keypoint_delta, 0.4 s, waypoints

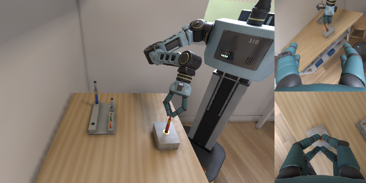R 177 407 460, -22 87 -44, -91 -2 41, 3, tips 20 -8 129, 19 11 131, -19 7 131, -19 -7 131. L 474 231 311, -81 57 16, 46 43 78, 112, tips 19 66 131, 19 -66 131, -19 -66 131, -19 66 131. Base. Camera 551, 4 56 83, 100 -8 0

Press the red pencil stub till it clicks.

R500500500512502495488501506t499492502i500506499m500509501r500492500 L500500500500500501500500501
